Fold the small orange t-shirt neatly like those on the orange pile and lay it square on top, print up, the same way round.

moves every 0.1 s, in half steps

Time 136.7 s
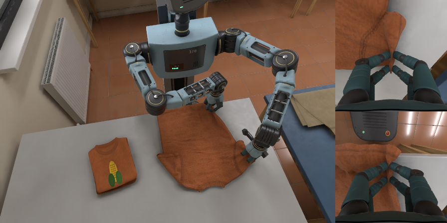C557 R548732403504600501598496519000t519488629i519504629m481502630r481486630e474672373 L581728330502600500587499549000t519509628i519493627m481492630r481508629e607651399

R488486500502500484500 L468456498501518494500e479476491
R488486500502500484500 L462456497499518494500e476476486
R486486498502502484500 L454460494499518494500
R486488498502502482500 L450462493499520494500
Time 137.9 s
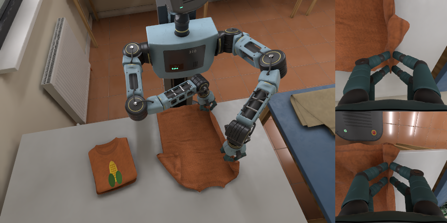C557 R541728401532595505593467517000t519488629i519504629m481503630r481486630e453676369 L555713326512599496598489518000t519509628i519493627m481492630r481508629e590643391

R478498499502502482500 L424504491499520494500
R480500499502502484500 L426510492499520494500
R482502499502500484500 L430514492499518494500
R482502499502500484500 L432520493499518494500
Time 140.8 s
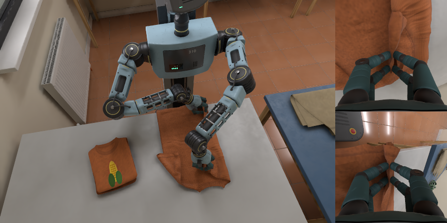C557 R534730400562578509577437513000t519489629i519504630m481504631r481487629e427685375 L527730321522597488595476481000t519510628i519493628m481492630r481508629e563655384

Rt500492502i500515502m500515501r500494502 Lt500511503i500486504m500487502r500513502
R502496502t500491503i500516502m500516501r500492503 Lt500512503i500484504m500486502r500515502
R504496503t500494502m500513501r500492502 L500498502r500511502
R504496503t500498500i500505500m500505500r500497500 L500498502t500502500i500495500m500496500r500504500
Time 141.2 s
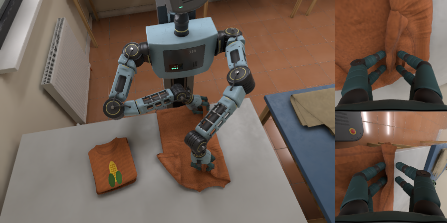C557 R534730400562578509577437513022t519481632i519519631m481519631r481482631e427684375 L526730321522597488595476481025t519521631i519479631m481480631r481521631e563655384

R504496503i500501500r500499500 L498498502i500499500r500501500
R502496502i500499500m500499500 Li500501500
R502496502
hold
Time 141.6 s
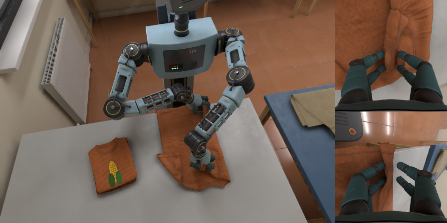C557 R535729400562578509577437513023t519481631i519519631m481520631r481480631e428684375 L526730321522597488595476481026t519521631i519479631m481479631r481521631e562655384

hold
hold
R494498503t500496500i500504500m500504500r500496500 L487500504t500504500i500496500m500496500r500504500
R486498502 L477500505
R476498501t500497500m500503500r500497500 L469498506r500503500
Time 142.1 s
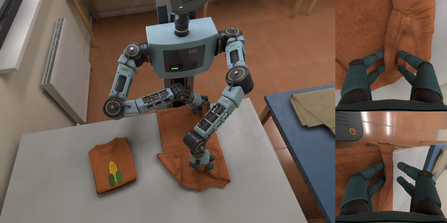C557 R534729401562578509577437513027t519478631i519522631m481522631r481478631e427684375 L524730321522597488595476481031t519524631i519477631m481477631r481524631e561656384

R472498500 L467498505
R468498500 L469498506
R466498497 L473498506
R462498495 L477498509
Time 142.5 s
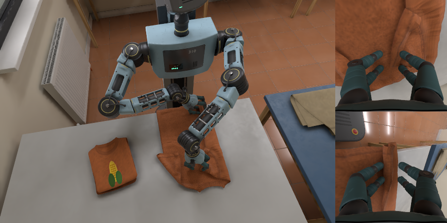C557 R529728400562578509577437513030t519477631i519523631m481523631r481477631e421683377 L519730322522597488595476481033t519525631i519475631m481475631r481525631e557657384

R461496492500500502500 L478496511
R457490490499500510500e465468507 L480484513
R453482487498500518500 L484466514
R450470481497500524500 L488446514e497464504
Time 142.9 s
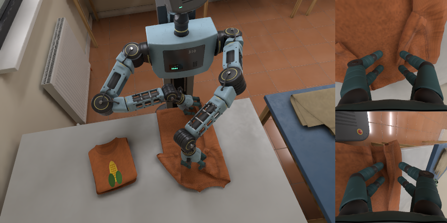C557 R522727398559580508579440514030t519477631i519523631m481523631r481477631e415679379 L516728324522597488595476481033t519525631i519475631m481475631r481525631e555656385

R447460476496500526500 L492434517e505458505
R444454470496500526500 L503434525503496505500e522456503
R442450466496500526500 L514438530505492511500
R441452463496498528500 L533444537506490515500
